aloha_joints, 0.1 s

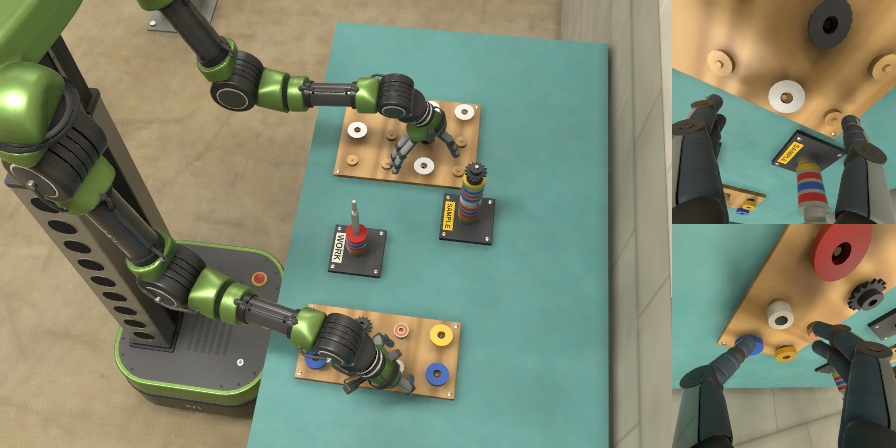R joints 14 11 86 1 -57 -138, 622 -289 63, 23 41 -88, -70 70 14, 62, tips 0 -40 146, 12 39 147, -12 39 147. L joints -1 14 83 -10 -59 -152, 624 215 54, 2 -12 -99, 93 38 -3, 126, tips 0 75 146, 12 -73 147, -12 -73 147. Torso joints 719. Base. Camera 672 -815 1604, -13 47 -87, 99 16 -6
[-0.011, 0.243, 1.453, -0.182, -1.035, -2.658, 1.00, 0.000, 0.075, 0.146, 0.012, -0.073, 0.147, -0.012, -0.073, 0.147, 0.246, 0.188, 1.504, 0.026, -0.992, -2.409, 0.49, 0.000, -0.040, 0.146, 0.012, 0.039, 0.147, -0.012, 0.039, 0.147, 0.719, 0.000, 0.000, 0.000]

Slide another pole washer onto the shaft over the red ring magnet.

[-0.010, 0.242, 1.445, -0.182, -1.026, -2.658, 1.00, 0.000, 0.076, 0.146, 0.012, -0.074, 0.147, -0.012, -0.074, 0.147, 0.247, 0.188, 1.494, 0.027, -0.983, -2.410, 0.50, 0.000, -0.040, 0.146, 0.012, 0.039, 0.147, -0.012, 0.039, 0.146, 0.721, 0.000, 0.000, 0.000]
